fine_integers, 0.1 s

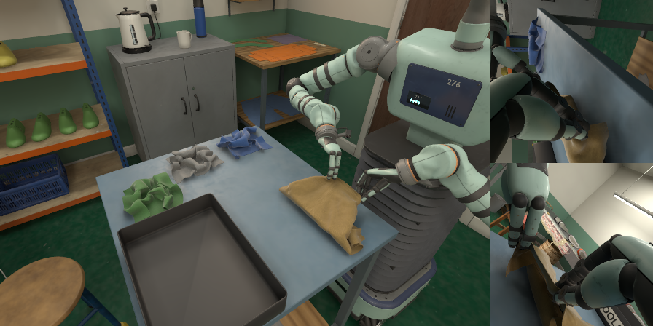R 412 -48 74, 32 43 -85, 51 68 53, 0, tips 13 35 105, 19 41 105, 4 38 106. L 394 47 54, 60 0 -80, 0 100 0, 0, tips 12 -37 105, 18 -39 105, 6 -42 107. Base. Camera 935 335 576, -41 -68 -60, -85 52 -1
41231,-4833,7400,9059,27143,7842,0,1283,3488,10543,1887,4077,10512,443,3848,10566,39438,4717,5449,-13,25023,-32,0,1192,-3689,10525,1835,-3928,10458,600,-4154,10742,0,0,0

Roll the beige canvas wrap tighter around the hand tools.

41023,-4824,5975,8540,27201,8201,23,1523,5912,9474,1529,2538,9756,421,3140,10168,39289,4594,4580,-12,25381,-28,19,1508,-6051,9538,1554,-2579,9768,427,-3099,10169,-2,0,0
